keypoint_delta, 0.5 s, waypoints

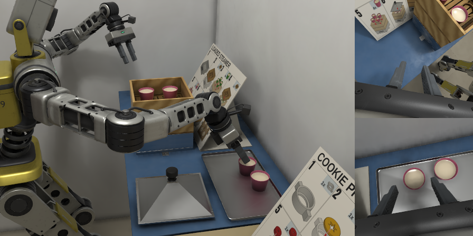R 191 619 985, 52 85 11, 22 -1 -98, 71. L -193 475 1462, 38 87 -31, -64 1 -77, 34. Base. Camera 703, 0 45 89, 100 0 0

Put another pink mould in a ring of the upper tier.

R528545505499501501499502501 B500500500
